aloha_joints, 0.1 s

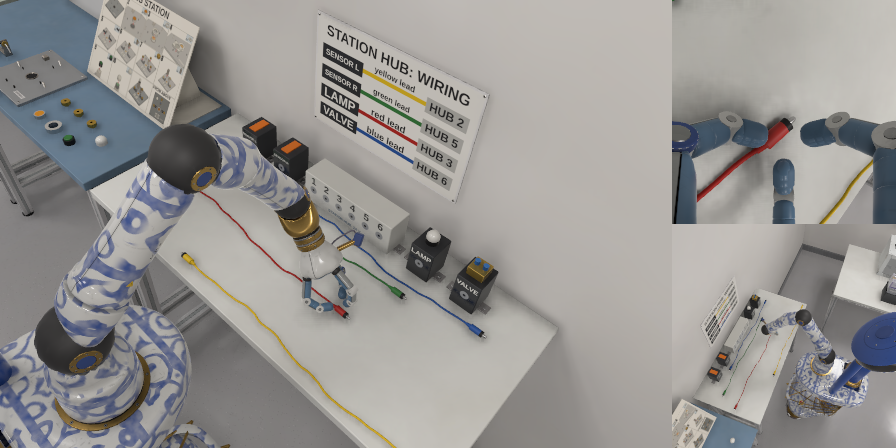R joints 13 35 12 111 120 -51 12, 500 -168 29, 2 -58 -81, -86 -43 29, 30, tips 0 -23 132, 20 11 133, -20 11 133. Torso joints 537. Base. Camera -17 -563 970, 53 43 -73, 68 -73 6
[0.225, 0.605, 0.216, 1.930, 2.094, -0.896, 0.208, 0.21, 0.000, -0.023, 0.132, 0.020, 0.011, 0.133, -0.020, 0.011, 0.133, 0.537, 0.000, 0.000, 0.000]

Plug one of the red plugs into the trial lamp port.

[0.229, 0.612, 0.210, 1.933, 2.082, -0.884, 0.216, 0.21, 0.000, -0.022, 0.133, 0.020, 0.012, 0.132, -0.020, 0.011, 0.132, 0.537, 0.000, 0.000, 0.000]
